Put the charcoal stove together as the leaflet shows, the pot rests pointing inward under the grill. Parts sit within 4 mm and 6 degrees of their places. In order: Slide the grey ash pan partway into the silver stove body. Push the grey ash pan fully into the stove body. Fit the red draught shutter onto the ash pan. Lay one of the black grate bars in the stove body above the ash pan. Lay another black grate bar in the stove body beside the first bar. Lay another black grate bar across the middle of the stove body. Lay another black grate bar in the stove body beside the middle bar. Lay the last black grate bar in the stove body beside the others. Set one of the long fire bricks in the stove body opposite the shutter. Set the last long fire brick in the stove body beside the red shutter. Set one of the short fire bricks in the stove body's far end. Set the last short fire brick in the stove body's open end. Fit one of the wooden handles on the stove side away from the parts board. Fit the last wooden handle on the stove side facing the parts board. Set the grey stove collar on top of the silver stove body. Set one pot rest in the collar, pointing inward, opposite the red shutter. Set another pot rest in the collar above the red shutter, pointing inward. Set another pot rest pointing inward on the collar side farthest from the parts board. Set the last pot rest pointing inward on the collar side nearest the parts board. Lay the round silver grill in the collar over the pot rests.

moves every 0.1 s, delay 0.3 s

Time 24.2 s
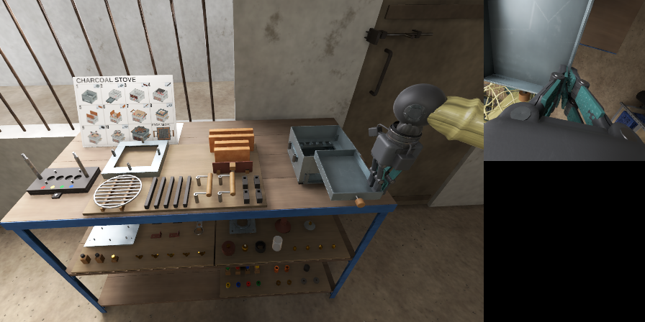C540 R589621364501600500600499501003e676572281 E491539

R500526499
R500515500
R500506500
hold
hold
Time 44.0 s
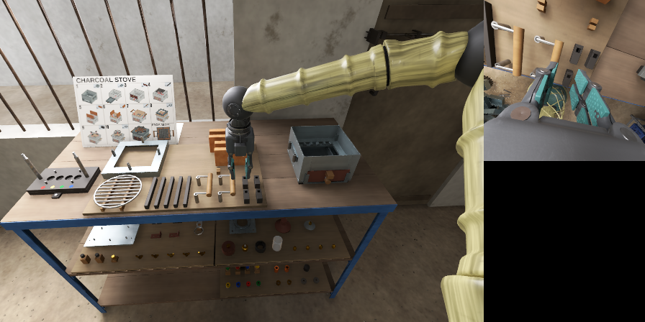C540 R489628394502600499600498506034e591528358 E491539

R442505500e448506512
R454510501e459509509
R471519501
R485523501
R495518502
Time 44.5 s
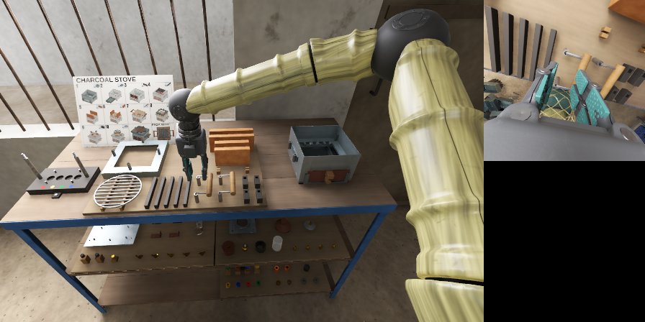C540 R456631394502600499600498506034e562531365 E491539

R499510501500501501500
hold
hold
hold
hold
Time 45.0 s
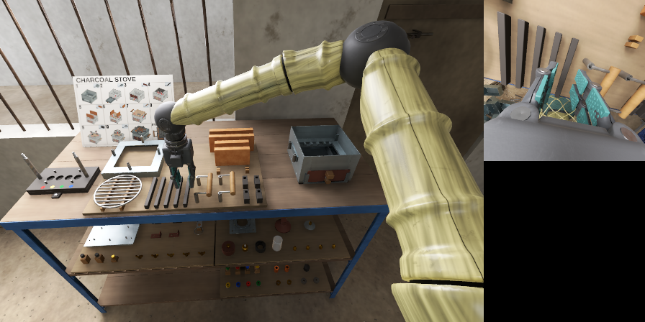C540 R450639394501600499600499505034e557534367 E491539

hold
R501500500
hold
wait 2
R500505500500499500485
R500510500
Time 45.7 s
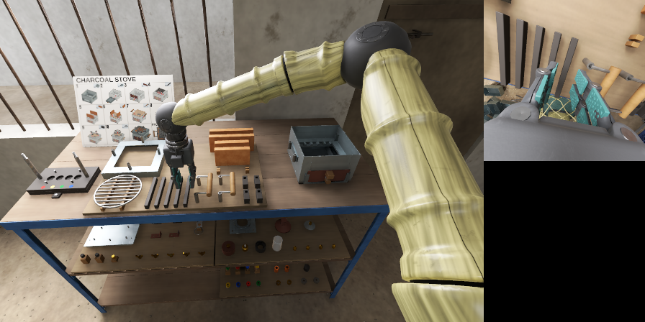C540 R450639394501600499600499505034e557534367 E491539

R500515499e498510504
R499517500e497511504
R500515500501500500500e497508503
R500510500
R500504499
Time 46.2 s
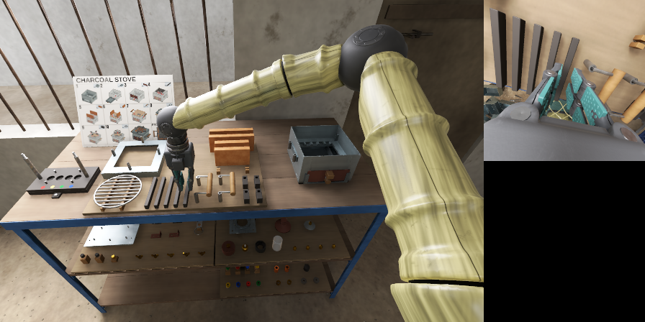C540 R450644394501600499600499506019e556537369 E491539

hold
R500500500
hold
R500500500500500500481
hold
hold
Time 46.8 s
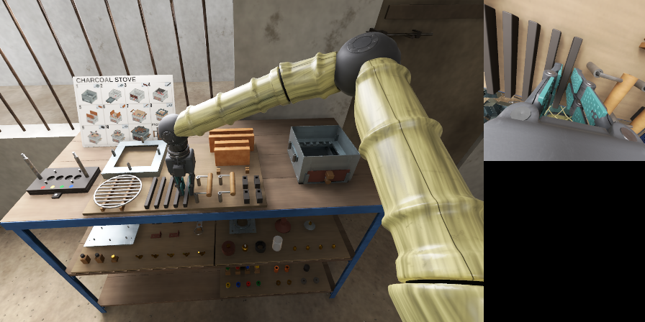C540 R450648394501600500600499506019e556538369 E491539

hold
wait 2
R500492500
R500484500
R500473500e504489496
R500467499e505487495
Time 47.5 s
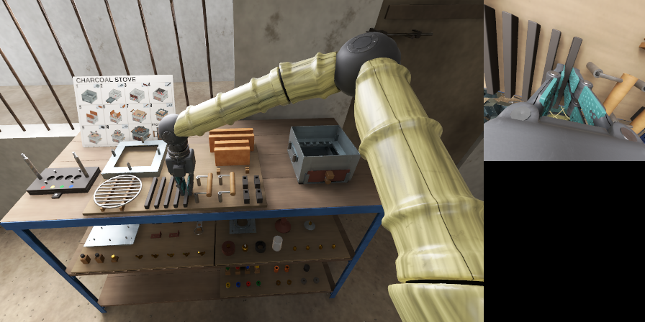C540 R450647394501600500600499506012e556538369 E491539

R500466500e505485494
R501470500e505486494
R511481503e512491495
R523490507e521495496
R539492511e535497495
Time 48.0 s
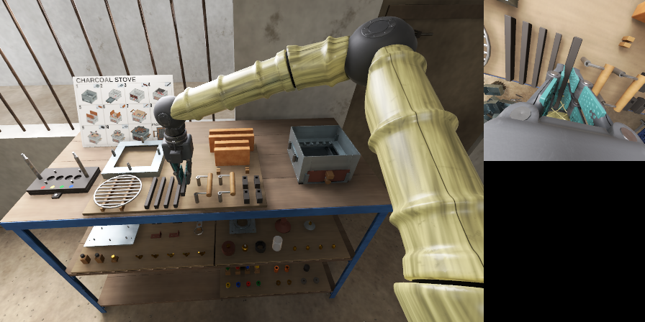C540 R450632394501600500600499506012e559531366 E491539

R551488514e545497492
R558486516e551497488
R561486517e551498486
R562485518e550498484
R562485518e550499482
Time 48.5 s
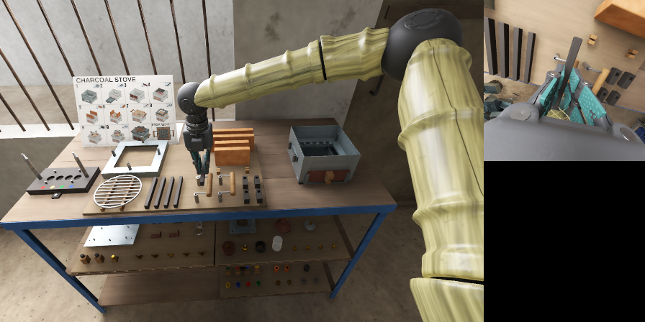C540 R469626399500600500600500506012e573529363 E491539

R561485518500500499500e546502482
R561485518e544503481
R561485518e543503479
R562485518e541504478
R562486518e538505478
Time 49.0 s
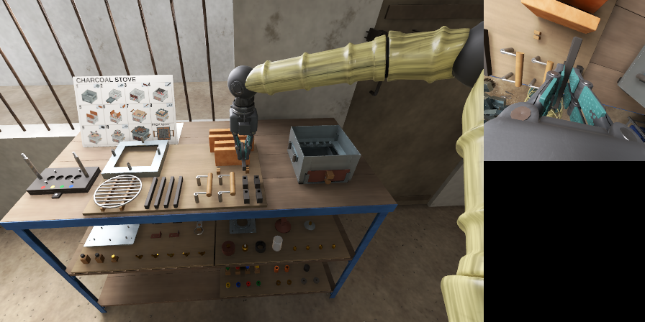C540 R505618410500600500600500506012e605529352 E491539

R562486518e535506479
R562489518e532507480
R562491518e531509480
R562494518e528510481
R563497518e525511483
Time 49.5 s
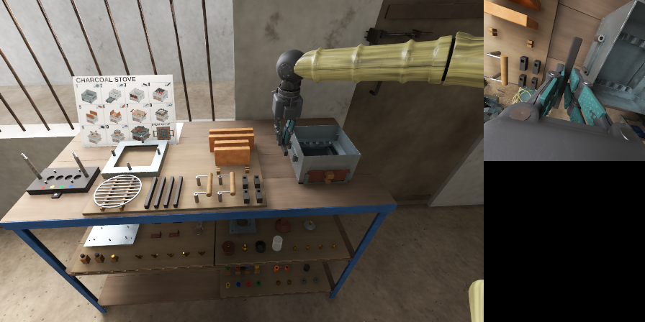C540 R535612418500600499600500507012e623531342 E491539

R562502518500500499500e522512485
R560507517e520514487
R553518516e516516491
R544528513e512517495
R527532508
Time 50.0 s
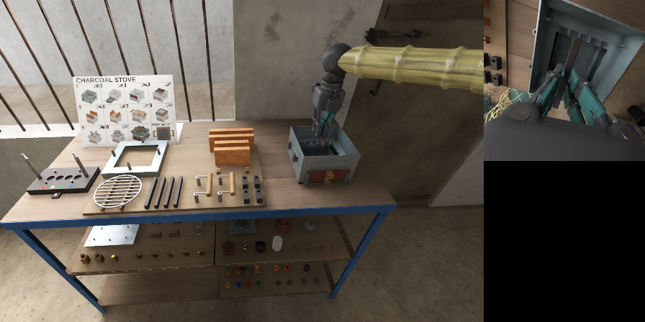C540 R571612429500600499600500507012e640539331 E491539

R511531503
R502522501
R499513500
R499505500
hold
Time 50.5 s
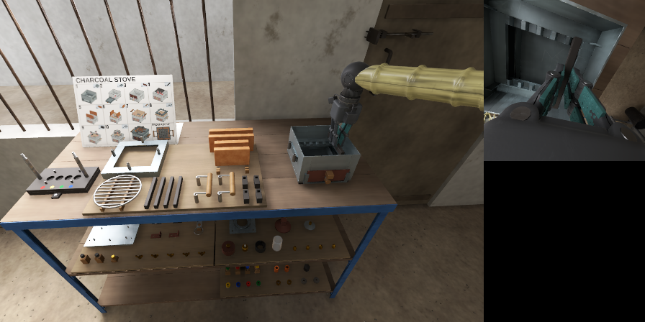C540 R585627432501600499600499507012e643546330 E491539

hold
R499498499
hold
hold
hold
R498498499
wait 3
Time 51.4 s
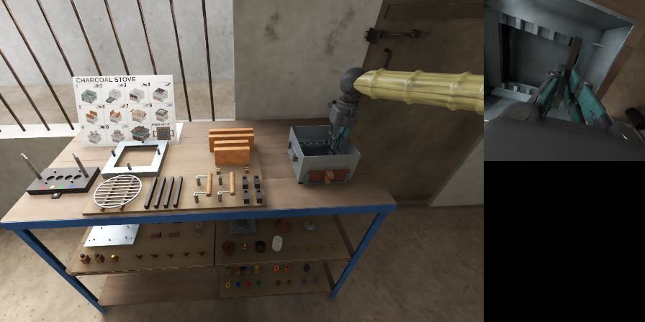C540 R585629432501600499600499507012e643546331 E491539

R500501499
R500504498
R500507498
R500509498e503508500
R500509499e502506500
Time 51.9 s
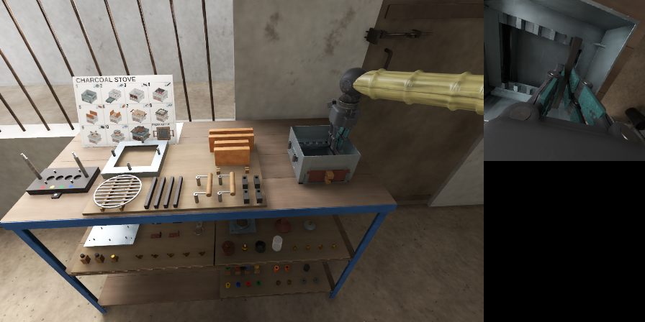C540 R585630432501600499600499507012e643546331 E491539

R500508499e501504500
R499504499
hold
R499499500
hold
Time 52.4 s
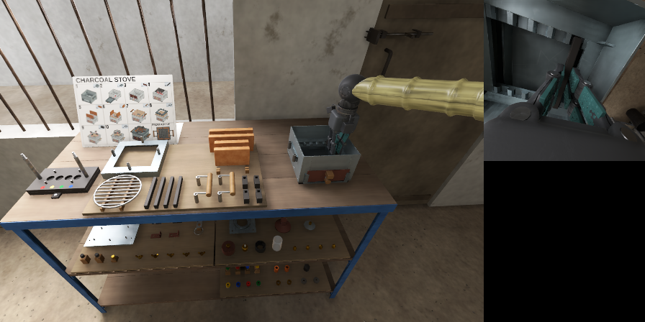C540 R585634432501600499600499507012e644549331 E491539

hold
hold
R499500500500500500510
R499500499500500500504
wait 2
R500495500
R500488500
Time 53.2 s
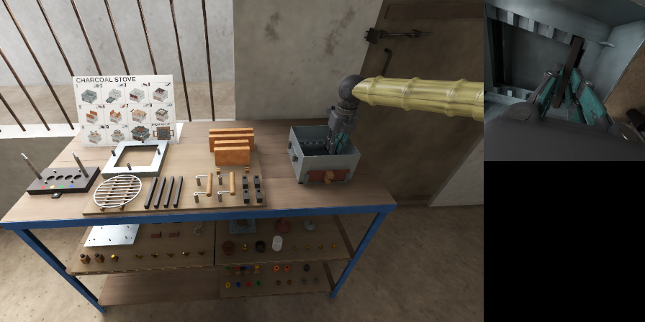C540 R585634432501600499600499507016e644549331 E491539

R497478499
R492470497
R481468495
R468473491e492488504
R455478488e488488508
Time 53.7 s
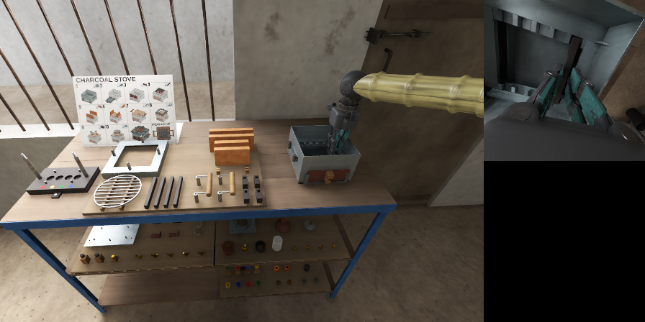C540 R584628431501600499600499507016e643545330 E491539

R443480485500500500500e482484511
R436482483e477482514
R433487481e473483517
R433495482e470485519
R433502482e467487521
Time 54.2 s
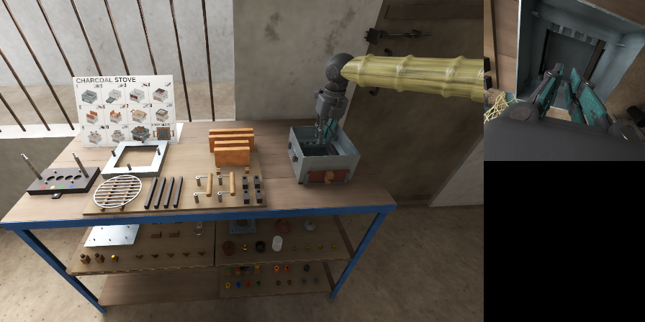C540 R562615426501600500600499507016e635537334 E491539

R432507482e465491523
R432510482e462493524
R433513482e461495523
R434513482e457495523
R434513482e455496522
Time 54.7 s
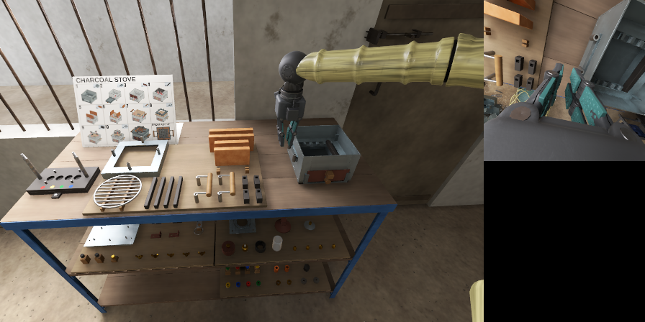C540 R527615416501600500600499507016e617531346 E491539

R433513482e452497521
R433513482e450499520
R434513483e448500519
R434513482e446502517
R434513482e445502514
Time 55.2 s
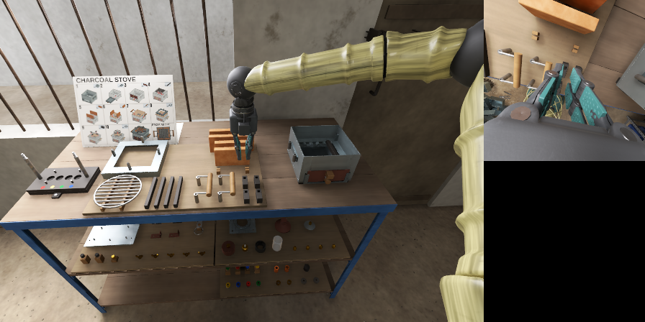C540 R491622407502600500600498506016e591528358 E491539

R435513483e445505512
R438512484e446506510
R448515486e454509508
R463521490
R479523495
